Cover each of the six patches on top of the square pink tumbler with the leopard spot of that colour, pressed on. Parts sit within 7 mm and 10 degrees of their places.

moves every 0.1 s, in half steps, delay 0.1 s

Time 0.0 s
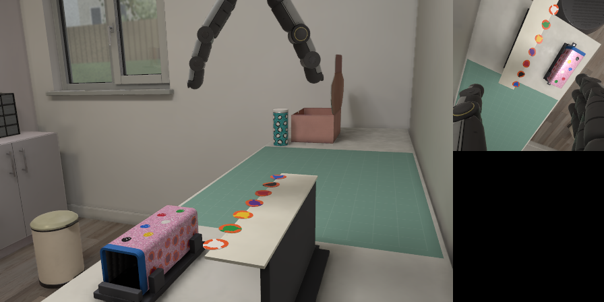C513 R511500403500600500400500497152t500408676i530590678m500590678r470590678e454371322

hold
Ri500503499r500503499
Ri500513494r500513494
Ri500520490r500520490
Ri500527483r500527483
Ri500521485r500521485
Ri500513489r500513489
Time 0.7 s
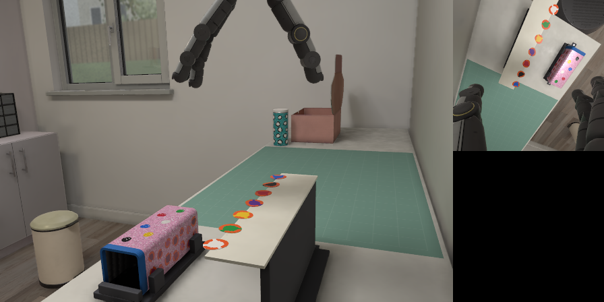C513 R511500403500600500400500497152t500407676i530615665m500590678r470615665e454371322

Ri500507494r500507494
hold
hold
R499500503501506502500t500504500m500497500
R498502505501514502500t500507500m500493500
R498504507499522504500t500510500m500490500
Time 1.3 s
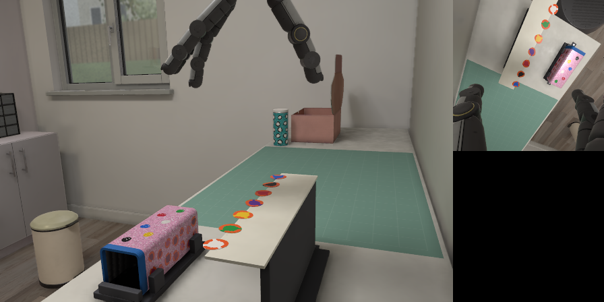C513 R511500404499600500400499498152t500408676i530625657m500589678r470625657e454371322

R497504510500526506500t500510499m500490499
R497506510500530506500t500509499m500490499
R496506508500532506500t500508500m500490500
R495506510503534508500t500507500m500490500
R497506510503536508500t500506500m500489500
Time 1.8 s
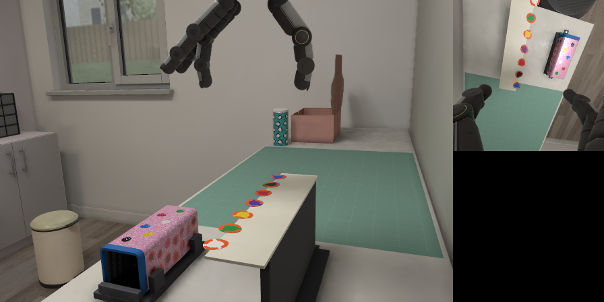C513 R510501406495600501403495523127t500423676i530625657m500573678r470625657e455372325

R497508510503536509500t500507500m500489500
R496508512505536509500t500507500m500489500
R495508510505536509500t500508499m500489500
R497508510505538507500t500509499m500489500
R497510510506538506500t500509500m500489500
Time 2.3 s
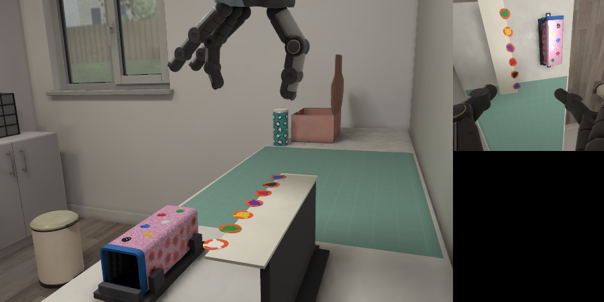C513 R509503409488599507417486553100t500433676i530625657m500556678r470625657e456374326

R495510510507536508500t500509500m500489500
R496508508509536507500t500509500m500488500
R496510508508536505500t500509500m500488500
R495510510508536505500t500509500m500488500
R495508510508538505500t500510500m500489500
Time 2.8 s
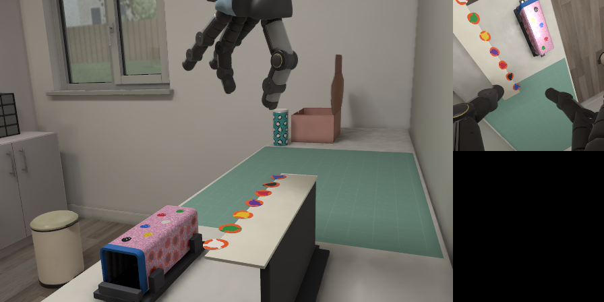C513 R508506411486597518441478577070t500445676i530625657m500539678r470625657e456373325

R496508508508538505500t500511500m500489500
R495510508510536503500t500512500m500489500
R495510508511536502500t500512500m500495500
R495510508511536502500t500512500m500495500
R496510508510536503500t500512500
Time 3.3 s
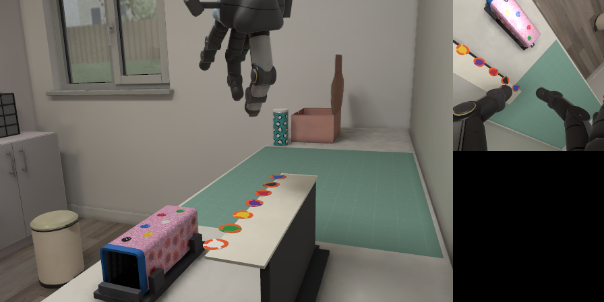C513 R507508414491595530471469590039t500460676i530625657m500523678r470625657e454371324

R495510508510536503500t500512500
R495510508511538500500t500502500m500498500
R495510508512538498500t500505498i500497503m500490497r500497503
R495510508512536498500t500502500i500500501m500499500r500500501
R495512508510536498500t500504500
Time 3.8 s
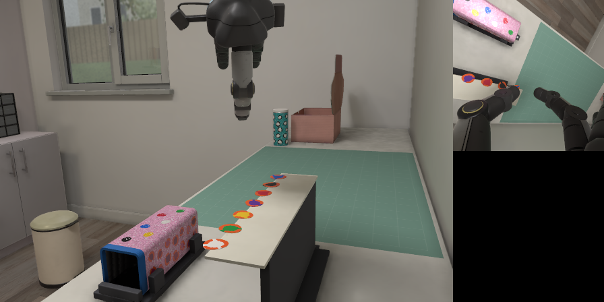C513 R506511417502592540503460592022t500472676i530624657m500518678r470624657e451369323

R495512508510536498500t500503501
R493512509511536496500t500501500m500499500
R495512508511538496500t500507498i500498502m500488496r500498502
R496512508511538496500t500502500i500501499m500502500r500501499
R495512510511536494500m500505501
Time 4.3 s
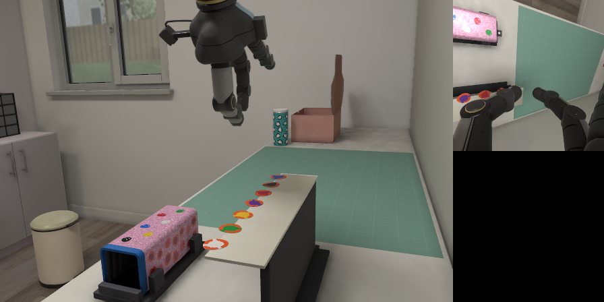C513 R505514419518587546532451581015t500477675i530623658m500515677r470623658e447367326

R495514508510536492500
R493514511510536492500i500502498r500502498
R493514511510536492500
R493514511507536491500
R495514510507538489500i500503497r500503497
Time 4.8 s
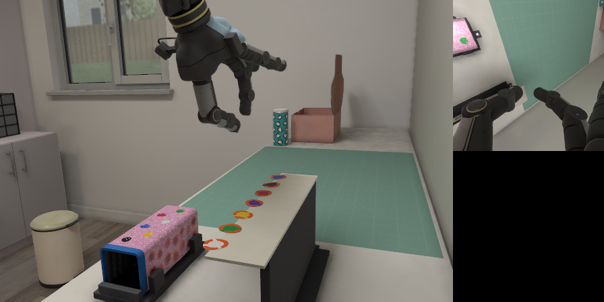C513 R505518422538581545553441561019t500478676i530623659m500520678r470623659e442368333

R493514511507538489500e467514557
R495514510507536489500e472518553
R496516508507536489500e472522557
R494516513506536487500e471526561
R492516513503536486500e474530563
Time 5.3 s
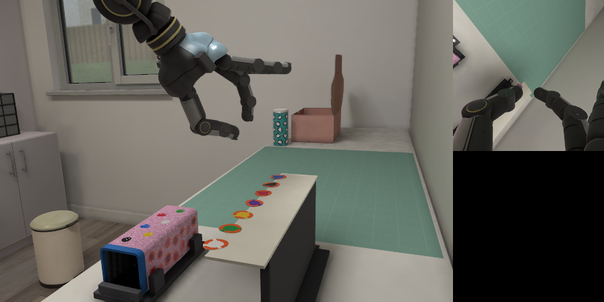C513 R504521424558574534565433536019t500478676i530622659m500520678r470622659e433371347

R496518512503536486500
R497518514503536486500
R497518514502538487500
R496520512501538485500
R496520512501536485500
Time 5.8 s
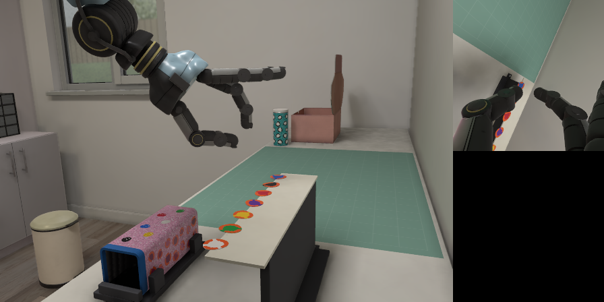C513 R504525426575565514564424512019t500478676i530622659m500520678r470622659e428380363

R497522514501534485500
R498522513498534484500
R499524509496532484500
R498524507497526486500
R501524502497522486500
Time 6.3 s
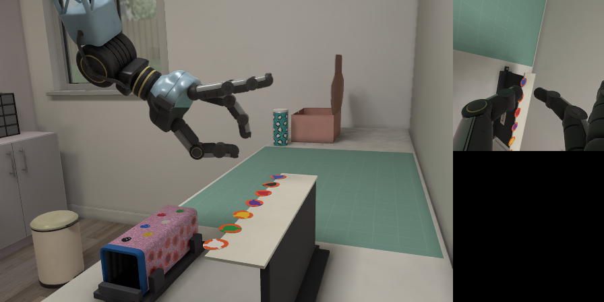C513 R503531428583554489554416493019t500478676i530622659m500520678r470622659e425395378

R506524500497520486500
R512526498497518486500
R519528495496516489500
R521528494496514489500
R523526494496510489500
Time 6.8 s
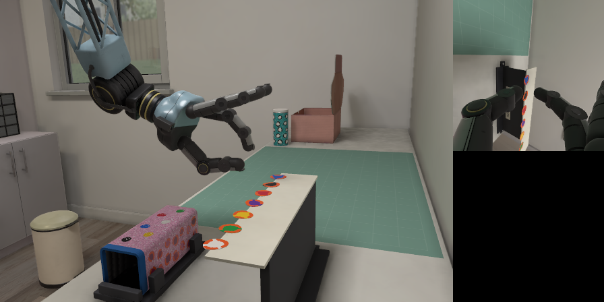C513 R505537427585544472542410486019t500478676i530622659m500520678r470622659e424409388

R519520493497508492500
R515512495498506494500
R509506497
hold
R499500498500500500500
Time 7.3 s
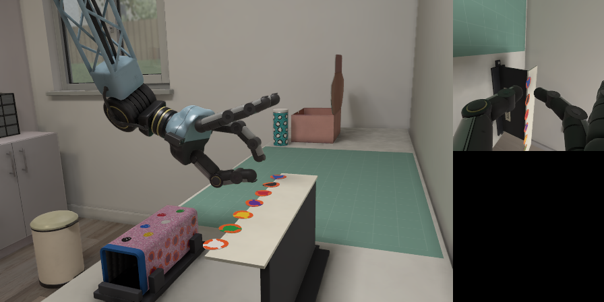C513 R510541426586538465535407486019t500478676i530622659m500520678r470622659e426418392

hold
Ri500503498r500503498
R513508495t500504500m500497500
R533520486t500505500m500495500
R539522484
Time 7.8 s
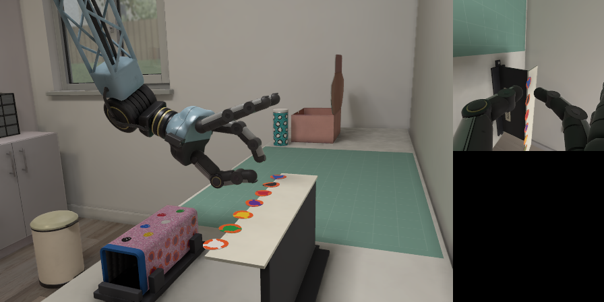C513 R511542426586538465535407486018t500478676i530624658m500519678r470624658e426419392

R528512488t500505500m500495500
R513500495t500505500m500495500
Rt500505500m500495500
R502500499t500505500m500495500
Rt500505500m500495500
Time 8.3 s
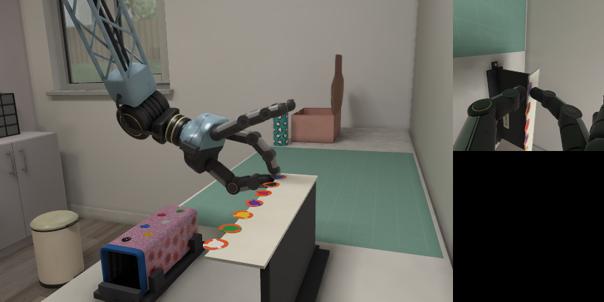C513 R517545423586538465535407486003t500486676i530625657m500512678r470625657e430421392

Rt500501500m500499500
Rt500507497i500496503m500487494r500496503
Rt500515492i500493506m500476487r500493506
Rt500519489i500492506m500470482r500492506
Rt500519490i500492506m500471483r500492506
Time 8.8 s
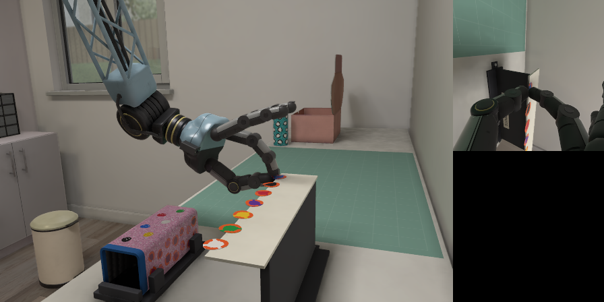C513 R517545423586538465535407486000t500489676i530621660m500509678r470621660e430421392

R498492501501500504500i500492506m500470484r500492506
R498480501505500513500i500492505m500471484r500492505
R496472501509500520500i500492505r500492505
R494472502511500526500i500492505r500492505
R488478496510500528500i500492504r500492505
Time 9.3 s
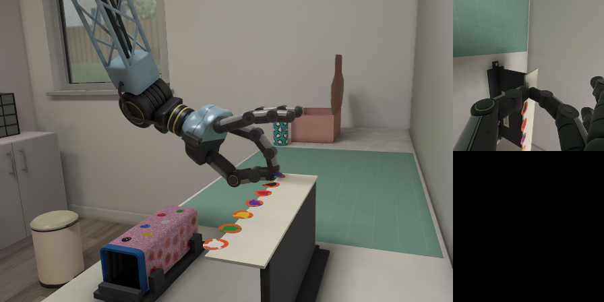C513 R517542423583545466542411483000t500490675i530609668m500507677r470609668e432415387

R475486490510500528500i500492504r500492504
R446492479512500528500i500493504r500492504
R418494468512500528500r500493503
R401496461512500528500i500495503
R396500461509502524500
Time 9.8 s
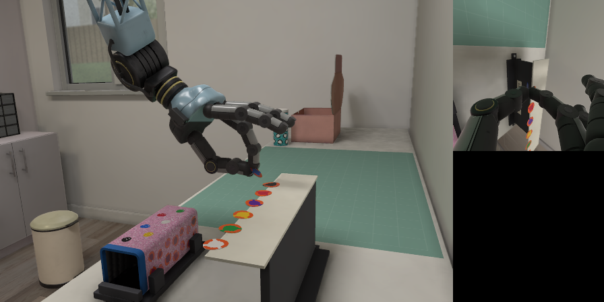C513 R506539419569567472562426475000t500490675i530598675m500507677r470597675e436398375

R397510463508502523500
R398522465507500519500
R399534462506500517500
R402542463504502516500
R415540471503502514500
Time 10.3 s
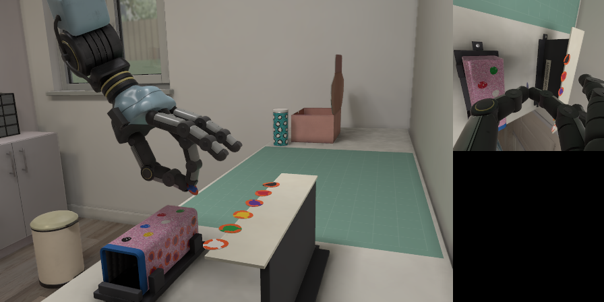C513 R479543409556580478574440470000t500490675i530595676m500507677r470595676e432387368

R434532477502502512500
R459520487
R483508495501500504500
R497502499
hold
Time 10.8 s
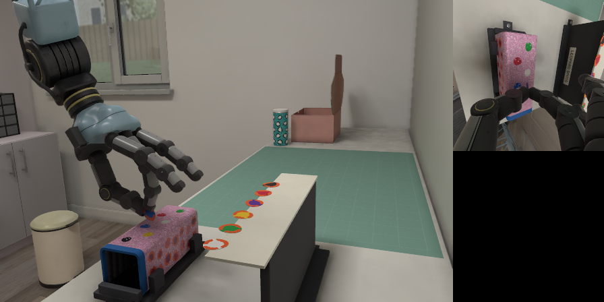C513 R464550405549585480578447468000t500490675i530595676m500507677r470595676e430387369

hold
R502504499503500509500t500514493m500476487
R505512496509500524500t500512495m500480490
R506514494514500533500t500510496m500483492
R505510496516500537500t500509497m500484493
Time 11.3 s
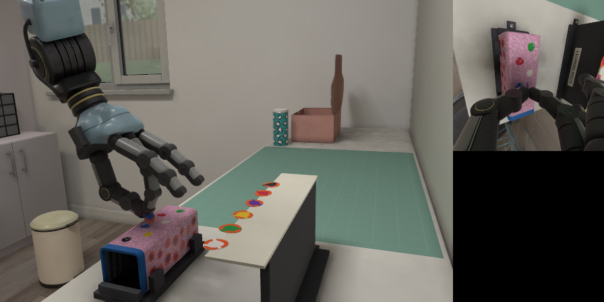C513 R464552404542589482582454466000t500490675i530595676m500507677r470595676e434386365

R502506499515500535500t500508497m500486494e570494436
R504506501514500533500m500487494
R503506501513500531500t500507497
R502506499513500531500m500488494
R504506499513500531500m500488495
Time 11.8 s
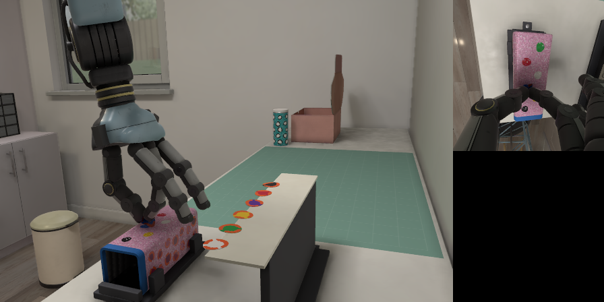C513 R464554404514599494591484463000t500489675i530595676m500508678r470595676e453385350

R506508498513500531500t500506497m500489495
R507512495513500531500
R506512498511500524500
R504508499505500513500e538524469
Rm500490496
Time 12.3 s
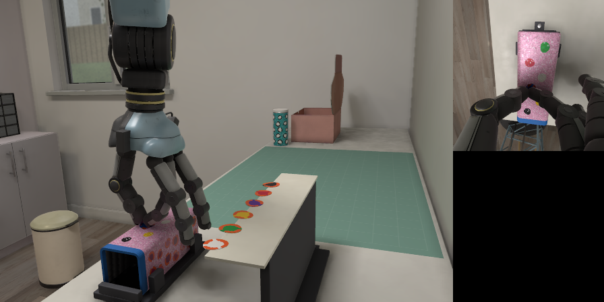C513 R464556404489599504592512462000t500489675i530595676m500507677r470595676e475395331

hold
hold
Rt500497499m500505502
hold
Rt500497499
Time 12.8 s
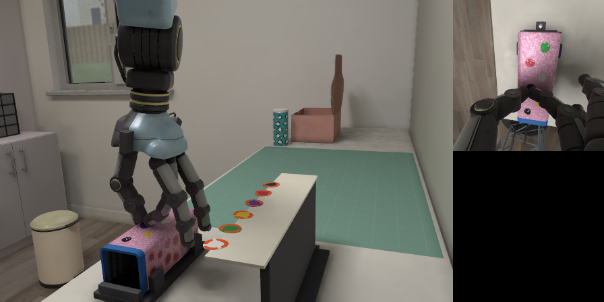C513 R464556404487599505592514463000t500488675i530595676m500508677r470595676e476395330

Rt500497499m500505502
Rt500497499
Rt500496499m500505502
Rt500496500
hold
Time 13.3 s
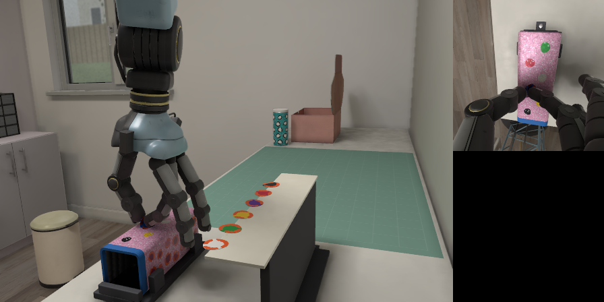C513 R464556404487599505592514463002t500484673i530595676m500509677r470595676e476395330

hold
Rt500492502m500503502
Rt500491502m500505502
R498504501t500491503
Rt500493501
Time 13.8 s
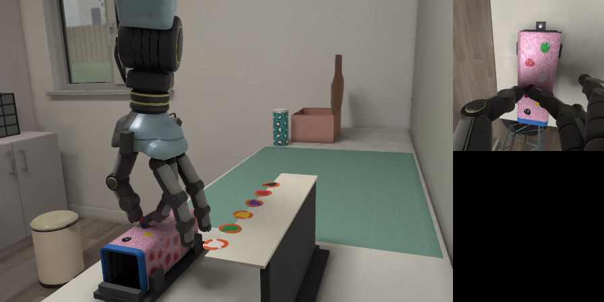C513 R464556404487599505592514463008t500477675i530595676m500508677r470595676e476396330

Rt500494500m500505502
R500506500t500495500m500505502
R500504500t500495500
R500498500t500496500
R492494503t500497500
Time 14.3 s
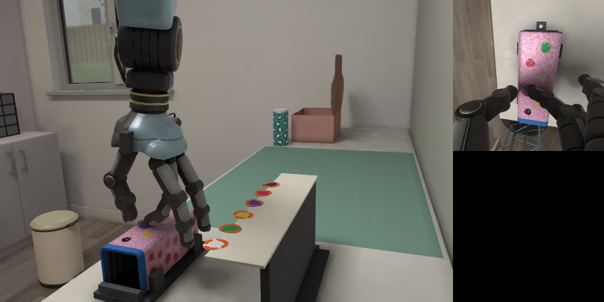C513 R464556404487599505592514463018t500468676i530595676m500509677r470595676e476396330

R483496506m500505502
R481502507
R489508504m500500499
R496510501m500499499
hold
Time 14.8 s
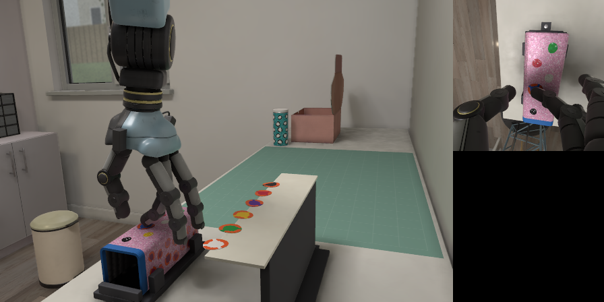C513 R461556405487599505592514462025t500465676i530595676m500513678r470595676e475395331

R500502500m500501501
R501496497
R507496495
R513498495
R511502496
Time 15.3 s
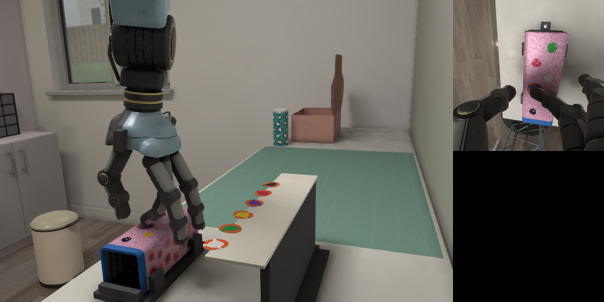C513 R462555405487599505592514462024t500465676i530595676m500513678r470595676e475395331

R506508498
R498508501
R492506503m500501501
R483506506m500501501
R474506510m500501501
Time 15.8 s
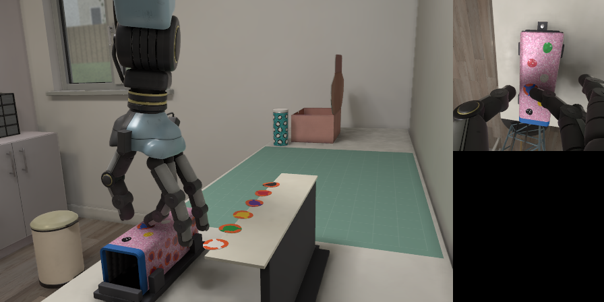C513 R463556404487599505592514462023t500465676i530595676m500512677r470595676e476396330

R476506509
hold
R496504501
Rm500501501
Ri500507496m500505501r500508497
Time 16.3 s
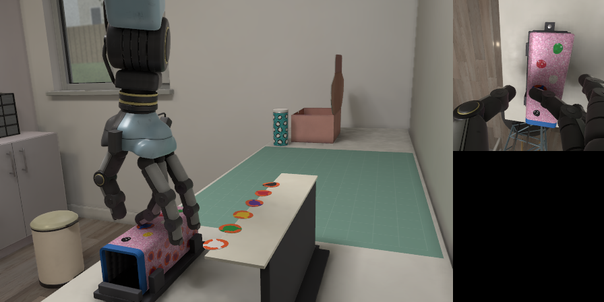C513 R460556406487599505592513463022t500465676i530595676m500511677r470595676e474395333

R496496499498500494500t500504500i500530480m500509501r500530481
R494484500494500483500t500507500i500529481
R494474502488500472500t500510500
R501472504486500467500t500501500m500501500e419458557
R517476507484500463500t500504498i500498501m500491497r500499501e432474552
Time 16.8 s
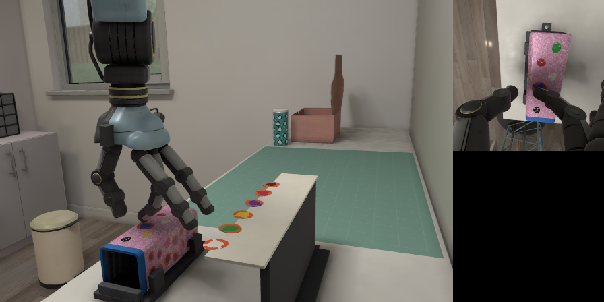C513 R459553406498600501593502462024t500471676i530623658m500519678r470623659e464389340

R532480507484500463500t500502500i500501500m500501500r500501499
R540482511484500463500t500504500
R544482510484500461500t500503501
R552482509484500461500t500501500m500501500
R555482512484500461500t500505498i500497503m500490497r500497503
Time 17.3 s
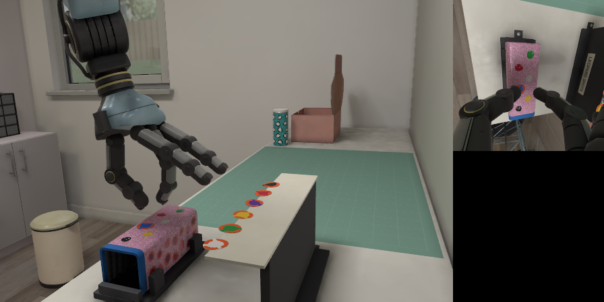C513 R468548407529595488588468464021t500475676i530624657m500519678r470624657e448385353

R562482514484500461500t500501500i500501500m500501500r500500501
R569484513484500461500t500502500i500500501m500498500
R574484511486500461500t500500501i500501499m500505502r500501499
R576486511486500461500
R571492513484500461500r500502498
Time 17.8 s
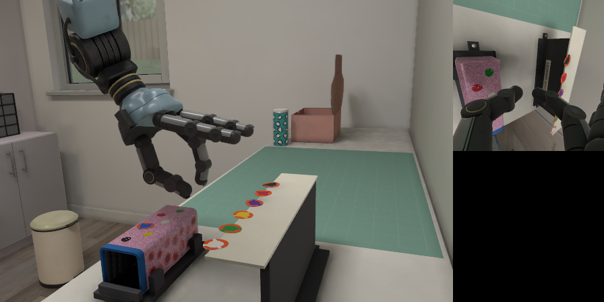C513 R486543410558578476572437471016t500478675i530624658m500517677r470623658e439390367

R564500511484500461500
R557508509484500461500r500503497
R554510508484500461500
R545512507488498466500
R534510505490498472500
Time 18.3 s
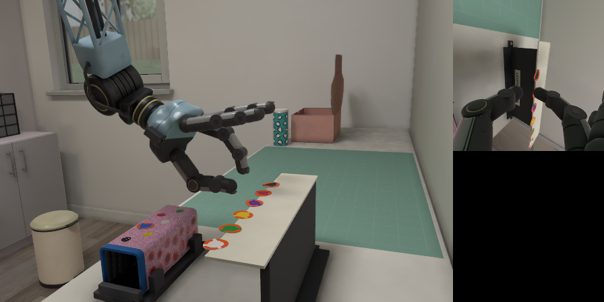C513 R503542413580550466547414481018t500478676i530625657m500519678r470622659e433406382

R520506501493500481500
hold
hold
hold
R502502499m500499500r500503498
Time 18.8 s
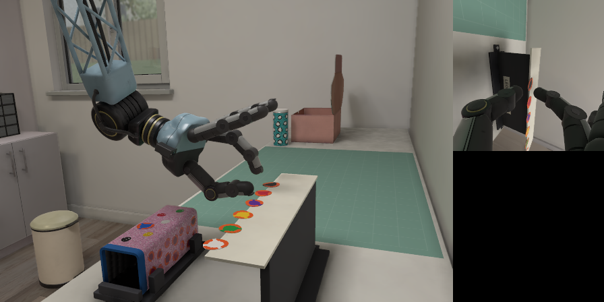C513 R508543414586537465535407486018t500478676i530625657m500519678r470622659e431414388

R515506495t500504500m500496500
R528510490t500505500m500495500
R528508488m500495500
R519504493t500505500m500495500
Rt500505500m500495500
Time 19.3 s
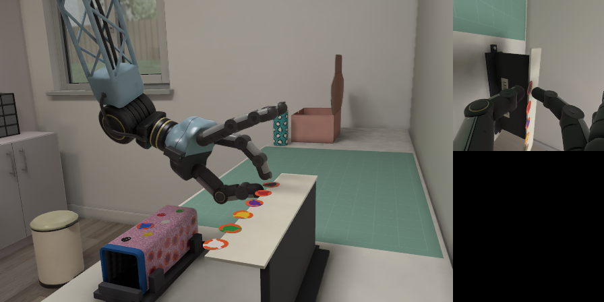C513 R512545412586537464534407486010t500481676i530625657m500515678r470624657e433416387

Rt500505500m500495500
Rt500505500m500495500
Rt500505500m500496500
Rt500501500m500498499
Rt500507497i500497503m500487494r500497503
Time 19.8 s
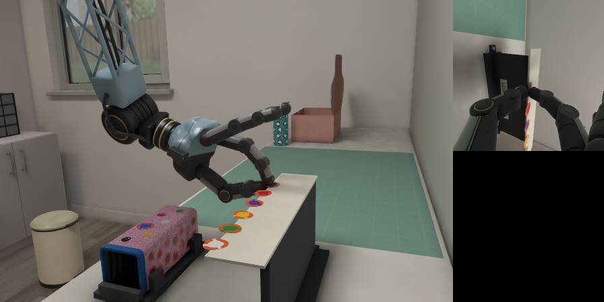C513 R513545412586537465535407486000t500488676i530625657m500509679r470625657e434416387

Rt500514493i500493506m500476487r500493506
Rt500519490i500493506m500469482r500493506
R499498498501500502500i500492506r500492506
R500492500503500508500t500519490i500492506r500492506
R498482501505500513500i500492506m500470483r500492506
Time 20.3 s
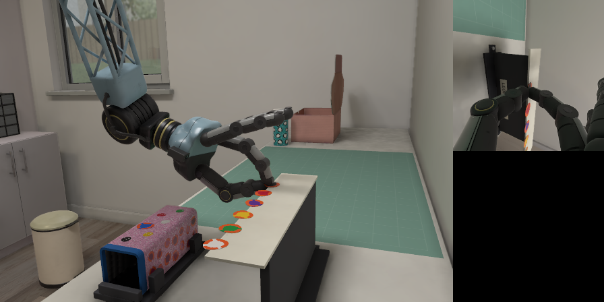C513 R513545412586538465535407486000t500489675i530617663m500507678r470617663e434415387

R496476501509500518500i500492505r500492505
R496474501510498522500i500492505r500492505
R492478496511500526500i500493504r500492505
R482482492510500526500i500493504r500492505
R455482482510500526500
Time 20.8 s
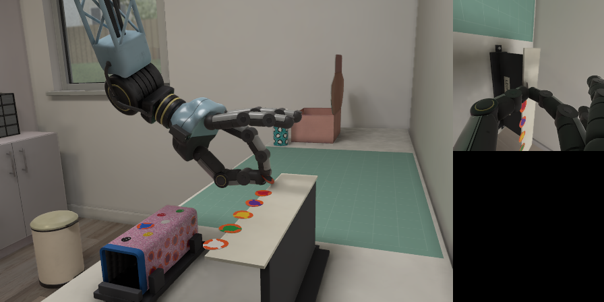C513 R512540412578554468550416479000t500490675i530605671m500507678r470605672e438403378

R428486471510500526500i500495502
R413488466511500526500
R408494463510500522500i500496501
R408504463508502521500i500496502
R407514466505502519500
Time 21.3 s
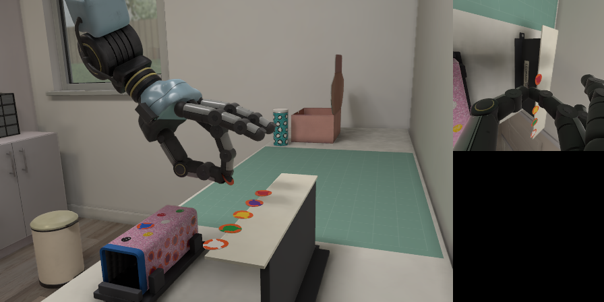C513 R494537404564572475567431473000t500490675i530597675m500507678r470599675e437387365

R409526467506502517500
R411534466505500515500
R414542467505500513500
R417544471503500514500
R432538476502500510500
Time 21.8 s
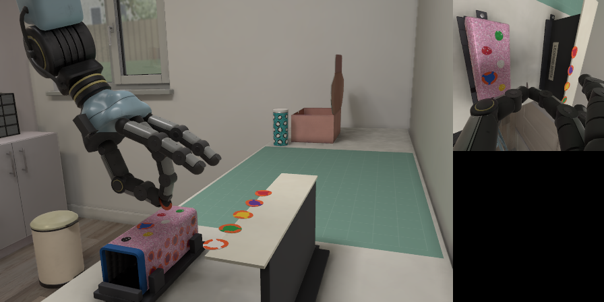C513 R470545396554582479576442469000t500490675i530594677m500507678r470599675e433382362

R453526483503502508500
R478514491
hold
hold
R500500500
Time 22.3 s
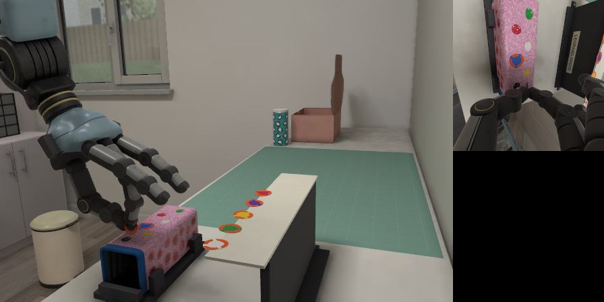C513 R459551392549585480578447468000t500490675i530594677m500507678r470599675e432384365

R500502500501500502500t500516492m500473485
R500508500505500515500t500513494m500478489
R502512499510500528500t500511495m500481491
R506510498515500535500t500510496m500483492
R504508499516500537500t500509496m500485493
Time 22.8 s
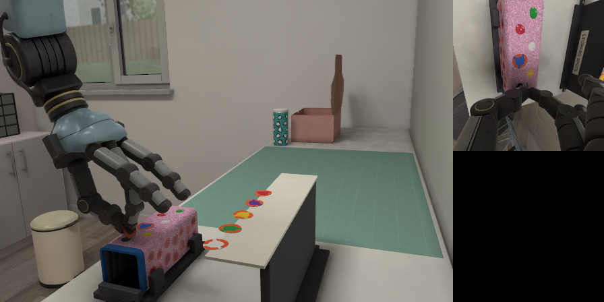C513 R459553392541590483583456466000t500489675i530594677m500507678r470599675e437383360

R502504499515498535500t500508497m500486494
R502504499514500533500m500487494e571500432
R502504499513500531500t500507497
R504504499513500529500m500488495e575516430
R506506498513500529500e572522434
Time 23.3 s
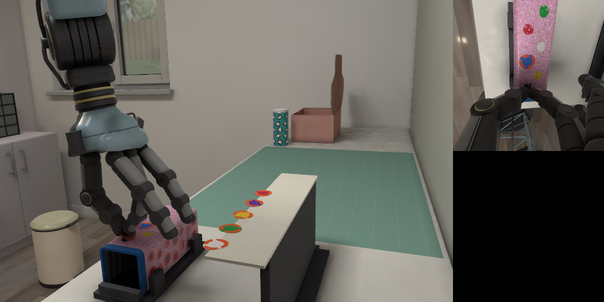C513 R459554392512599495592487463000t500489675i530594677m500507678r470599675e454382344

R504510499513500529500t500507497
R506514498512500528500
R508512499510500522500m500489495
hold
R498508501t500507497m500489495
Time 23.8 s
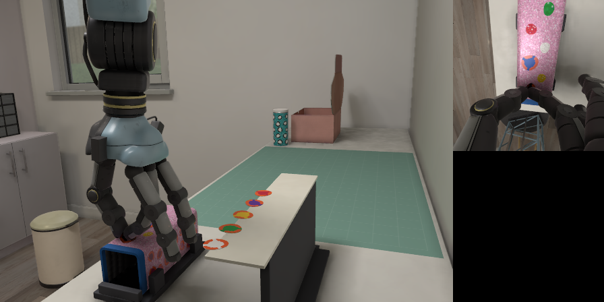C513 R459556392489599504592512463000t500488675i530594677m500507678r470599675e473390326

hold
hold
Rt500497499m500505502
hold
Rt500497499
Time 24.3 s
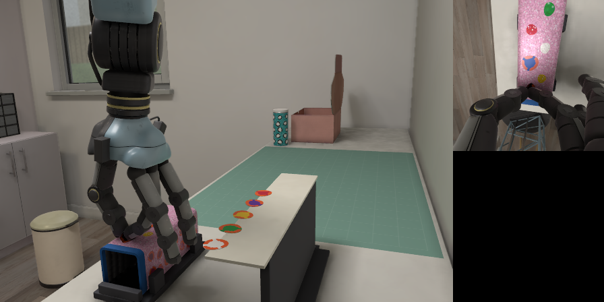C513 R459556392488599505592513463000t500488675i530594677m500507677r470599675e475391325

Rt500497499
Rt500497499
Rt500496499
hold
hold
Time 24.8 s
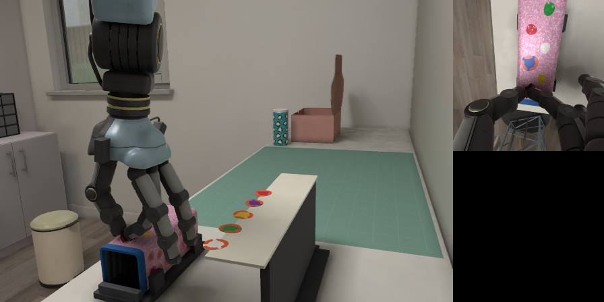C513 R459556392488599505592513463001t500483674i530594677m500507677r470599675e475391325

Rt500493501m500504502
Rm500505502
Rt500493502
Rt500492501
Rt500493501
